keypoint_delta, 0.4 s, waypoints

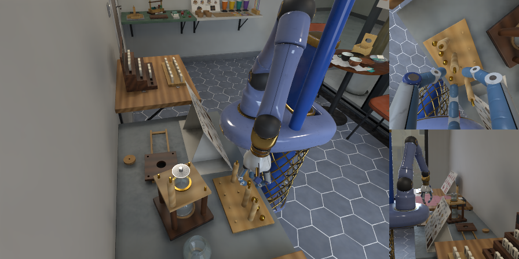R 213 645 488, 0 100 0, -74 1 68, 34, tips 0 -25 146, 22 13 146, -21 12 147. Base. Camera 815, 1 64 77, 100 -2 0

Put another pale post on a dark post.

R501550499498500501498499501t500501500i499500500m502499500
